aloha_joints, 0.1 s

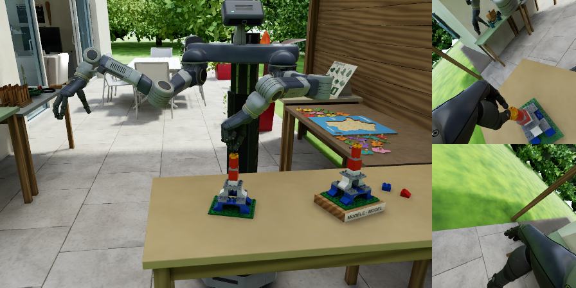R joints 11 85 56 65 -43 -89 -40, 562 -540 297, 0 0 -100, 91 -41 0, 96, tips 15 -12 123, 21 106 124, 4 106 125, -13 107 122, -28 104 102. L joints 28 93 -85 54 122 -78 -63, 589 108 236, 0 0 -100, -5 100 0, 0, tips 15 -38 123, 17 -55 124, 6 -44 72, -10 -40 64, -21 -39 58. Torso joints 520. Base. Camera 1654 355 632, -91 -26 -33, -28 96 0
[0.497, 1.620, -1.476, 0.945, 2.124, -1.363, -1.099, 0.00, 0.015, -0.038, 0.123, 0.017, -0.055, 0.124, 0.006, -0.044, 0.072, -0.010, -0.040, 0.064, -0.021, -0.039, 0.058, 0.200, 1.477, 0.984, 1.140, -0.758, -1.561, -0.693, 1.00, 0.015, -0.012, 0.123, 0.021, 0.106, 0.124, 0.004, 0.106, 0.125, -0.013, 0.107, 0.122, -0.028, 0.104, 0.102, 0.520, 0.000, 0.000, 0.000]

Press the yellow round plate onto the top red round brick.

[0.495, 1.622, -1.474, 0.940, 2.125, -1.368, -1.099, 0.28, 0.014, -0.017, 0.125, 0.015, -0.076, 0.126, 0.006, -0.044, 0.074, -0.010, -0.040, 0.066, -0.021, -0.039, 0.060, 0.199, 1.476, 0.985, 1.139, -0.757, -1.560, -0.692, 1.00, 0.015, -0.012, 0.123, 0.021, 0.106, 0.124, 0.004, 0.106, 0.125, -0.013, 0.107, 0.122, -0.028, 0.104, 0.102, 0.520, 0.000, 0.000, 0.000]
